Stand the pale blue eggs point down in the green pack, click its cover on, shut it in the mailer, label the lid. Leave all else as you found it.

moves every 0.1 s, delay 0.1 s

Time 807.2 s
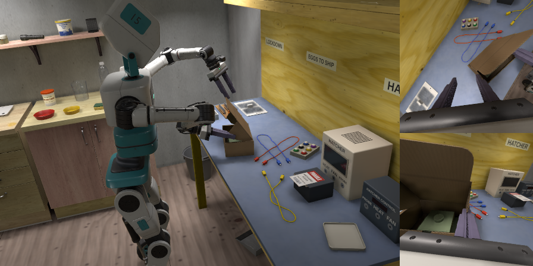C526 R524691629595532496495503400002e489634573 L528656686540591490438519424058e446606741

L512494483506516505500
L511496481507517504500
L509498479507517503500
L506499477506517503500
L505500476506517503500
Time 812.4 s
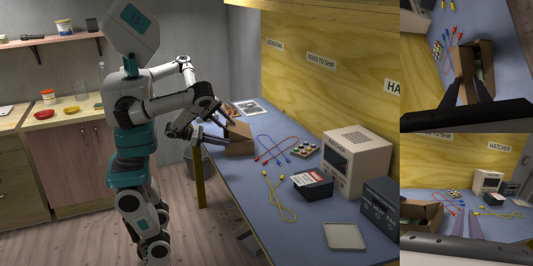C526 R514683597594533495494503400013e489609563 L521690653569573498427569501050e464618725

L501501500500500499500
L501501500500500500497
L501501500500500500500
L501501500500500500496
L501501500500500500509
L501501500500500500490
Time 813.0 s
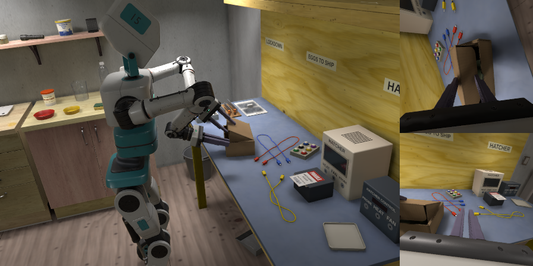C526 R514683597594533495494503400013e489609563 L521690653569572498428569501050e464618725

L500502500500500501503
L500501500
L501501500500500500500
hold
hold
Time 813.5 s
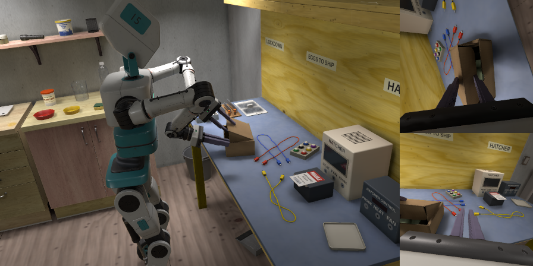C526 R514683597594533495494503400013e489609563 L521690653569572498428569501050e464618725

hold
hold
L501500500500500503500
L500500500500500507500
L500501500501500512500
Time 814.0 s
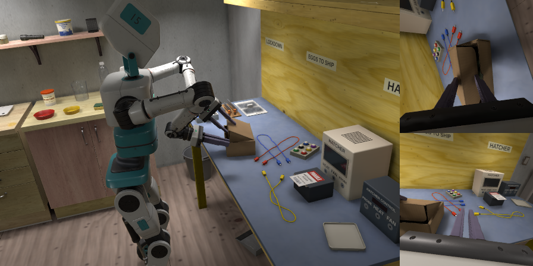C526 R514683597594533495494503400013e489609563 L522690653567575498425567501050e464617725

L500502500501500516500
L500502500500500518500
L499502500500500518526
L496504500500500517500
L493505500500500517500e506497490
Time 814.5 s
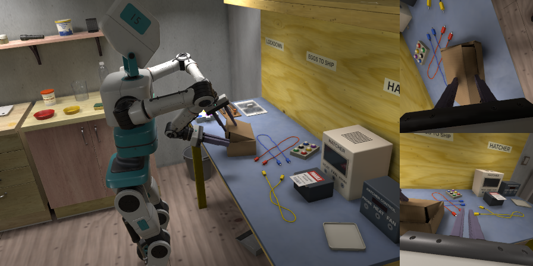C526 R514683597594532495494503400013e489609563 L521689653542591499409542502050e465612722

L489509499500500515500e505499492
L487512499500500512500
L490515501500500507500
L493519501500500504500
L495518501
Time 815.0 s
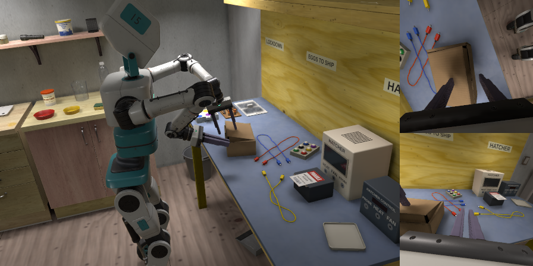C526 R514683597594533495494503400013e489609563 L516696653522598499402522502077e467614719

L496515501
L497512501
L498509501
hold
hold
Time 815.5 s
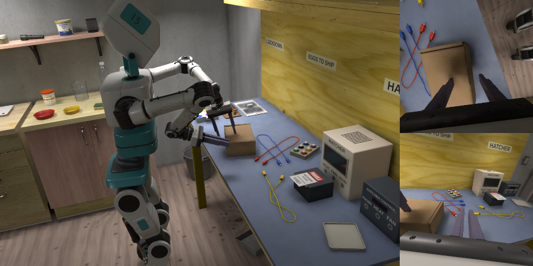C526 R514683597594533495494503400013e489609563 L516700653522598499402522502077e468616719

R505498501498499501539 L498499501500500502500
R511495501495497502500 L498494501
R518490500492494504500 L501484501499500501500
R523487500489491505500 L503477503497500501460
R527485498487490505500e484457477 L509476508495501502460
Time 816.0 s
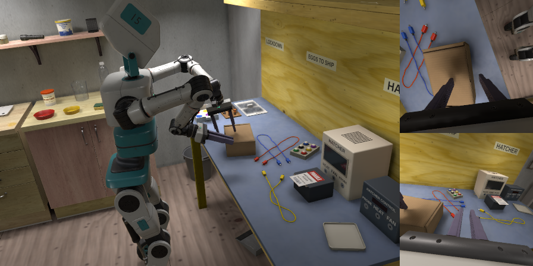C526 R520680597593536498501493400032e488601559 L516695653520598498402520502076e467615719

R529485496486489506500e481464471 L515478515493501503460
R530485493486488505500e483477457 L522482522491501505500
R530485490486488504500e483488451 L528485527488501506460
R530486487486488504500e482494452 L531487529486501507464
R529487484486487503500e481498455 L530488530485502507500
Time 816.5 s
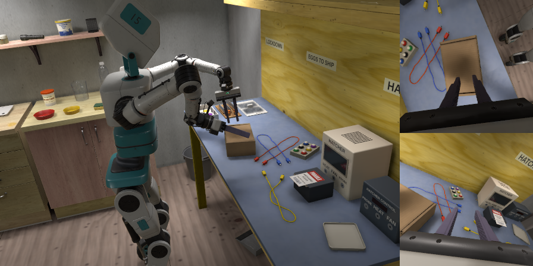C526 R536671593589546507523469408052e478586540 L527684664510597480401511501036e463615726

R529488480486487502500e481501458 L529488528486502506500
R528490477486487502500e480503462 L526489525488501505500
R527492474486487501500e481507465 L519492518492501503500
R526494472486487500500e483512467 L512496512495501502500
R524496469486487499500e483515468 L506498506
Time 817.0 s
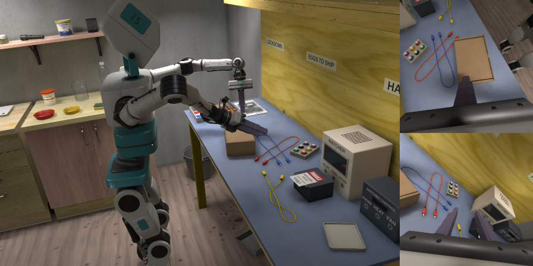C526 R553665579583553516547446430052e465588514 L541678677499591458400500503000e468620719

R523497466486487499500e484516472
R521500464486487498500e485517475
R520503463486488498500e487518479
R518508461486488497500e488519481
R516510461485488496500e489519483
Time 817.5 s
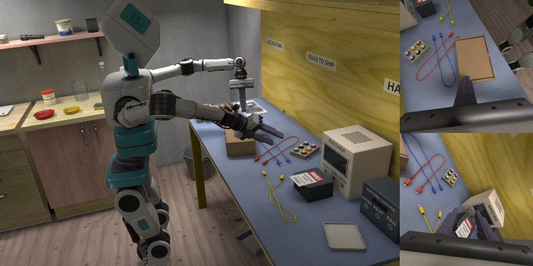C526 R563666560581555521558431456052e458595503 L541679677499591458400500503000e468620718

R513515460485488496500e492518487
R511520461485488495500e493518489
R508527464485489495500e494523489
R505531468485490494500e494527489
R501535475485491494500e493533489
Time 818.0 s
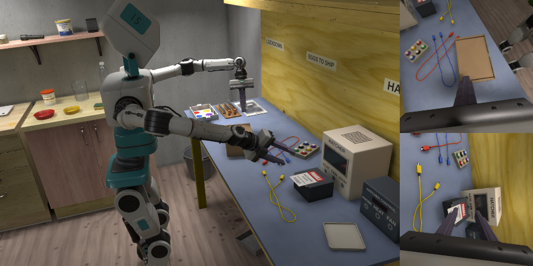C526 R569677539580555523558419491052e453606496 L541678677499591458400500503000e468620719

R498536482486492494500e493538490
R497529488490494495500e494531493
R498519492494497497500e496520496
R498510497497499499500e499511497
R499503500
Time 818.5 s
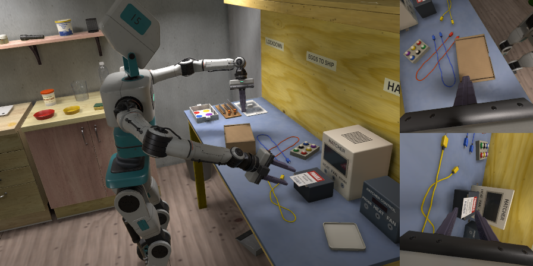C526 R568692532582553522551415513052e450622492 L541679677499591458400500503000e468620719

hold
hold
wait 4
R500500501
hold
hold
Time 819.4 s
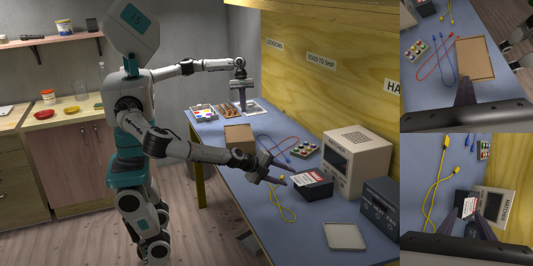C526 R568692532582553521551415513052e450623492 L541678677499591458400500503000e468620719

hold
R504499501
R509499503
R512500504
R511500503e509502505
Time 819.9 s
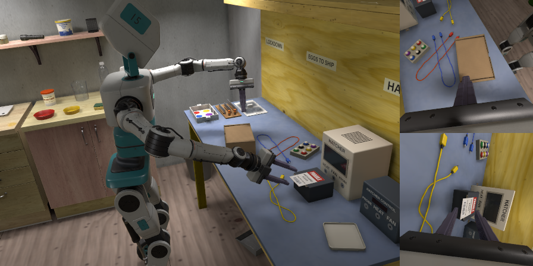C526 R571692533582553521551415513052e453623494 L541678677499591458400500503000e468620719

R506500502
R502500500 L500499500
hold
hold
R505503502
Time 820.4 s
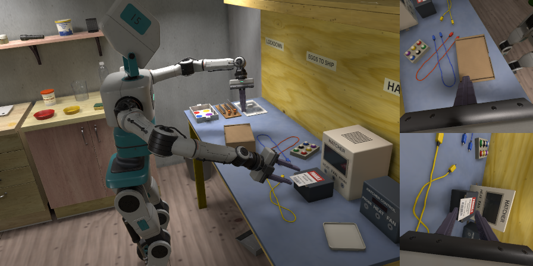C526 R573692533582553521551415513052e454623495 L541678677499591458400500503000e468620718

R511505503e509505507
R516506505500499500500e513507510
R518506505500499500460e515503512
R515503504500500500460e513499511
R510501503500501500460e510500508
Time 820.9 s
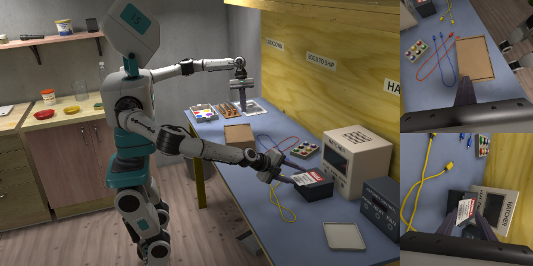C526 R581695535582553522552415514052e462625500 L541678677499591458400500503000e468620718

Re503500503
R502499500500500499460
R503492501500500498479
R501495501500500499500
hold
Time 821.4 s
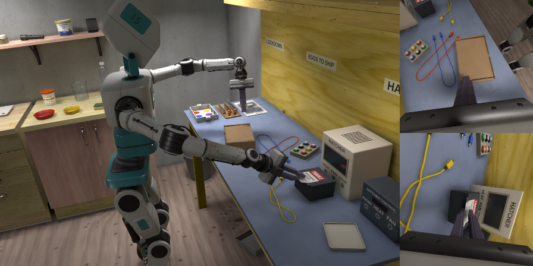C526 R581697535581554521552416514012e463625501 L541678677499591458400500503000e468620718

hold
hold
hold
hold
hold
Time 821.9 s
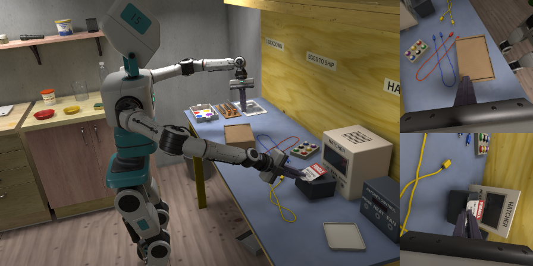C526 R582695536582553521551415513006e463626501 L541678677499591458400500503000e468620718

hold
hold
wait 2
R497501500
R496503500
R494505499
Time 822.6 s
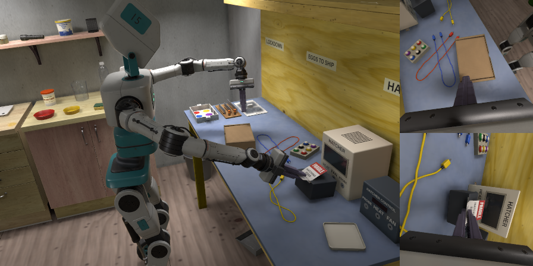C526 R582695536583552522550414513006e462628500 L541678677499591458400500503000e468620718

R493508499500500502510
R493507499499500502507
R495506499
R497503500
hold
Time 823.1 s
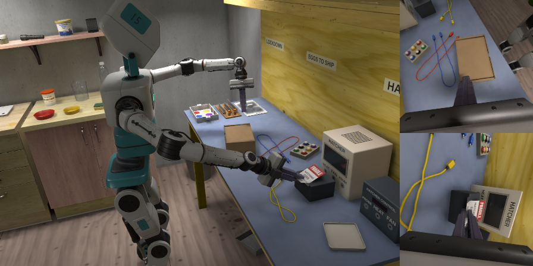C526 R580698535583552522550415513016e460630499 L541678677499591458400500503000e468620718

hold
hold
hold
hold
hold
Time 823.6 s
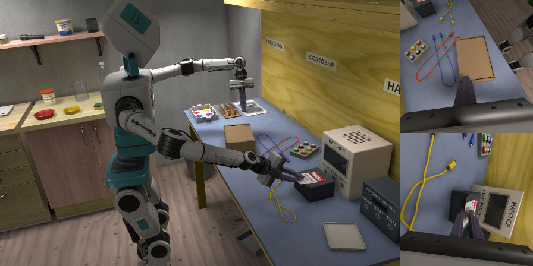C526 R580698535582553521551415514013e461629500 L541678677499591458400500503000e468620718

hold
hold
hold
R499501499
hold
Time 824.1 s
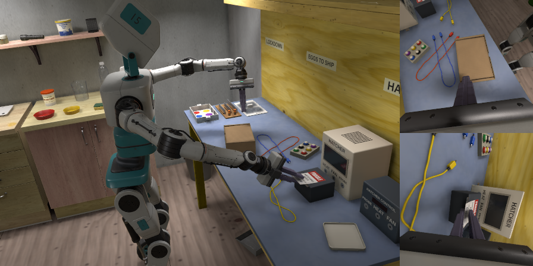C526 R580698535582553521551415514013e461629500 L541678677499591458400500503000e468620718

R500500500
hold
hold
R498499499
R496497498
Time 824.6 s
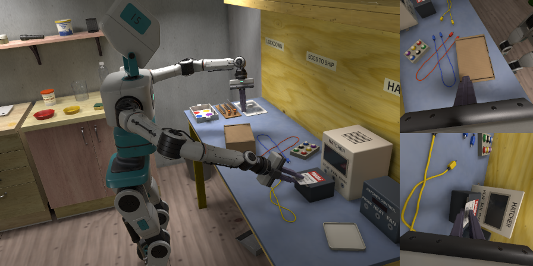C526 R580698535582553521551415514013e461629499 L541678677499591458400500503000e468620718

R495496498
R495495498500499500487
R497494498501498500500
R499495498
R500497499500499500500
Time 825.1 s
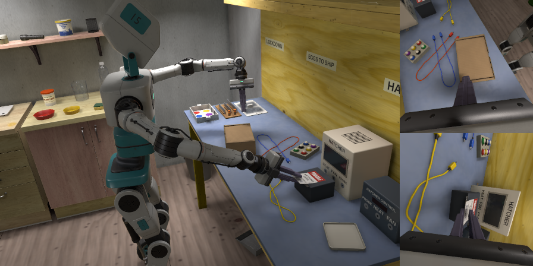C526 R578695534582553523551415514013e459626498 L541678677499591458400500503000e468620718

hold
hold
hold
hold
hold
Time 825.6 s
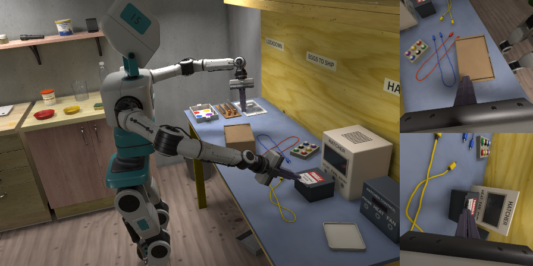C526 R578695534582553524551415514000e459625498 L541678677499591458400500503000e468620718

R500497500
R501492500
R501487501
R501483502500501501500
R500478501
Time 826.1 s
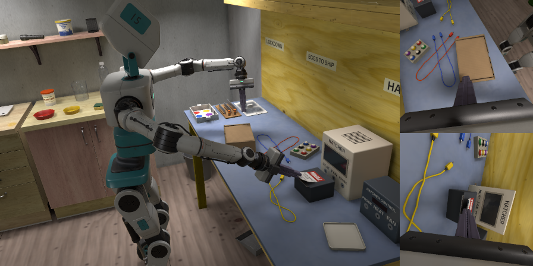C526 R578691534582553523551415514000e459622498 L541678677499591458400500503000e468620718

R498475500500500501500
R494474502501500501500
R491475508501501501500e489488494
R488480520500501502500e489502492
R486484532e494505495
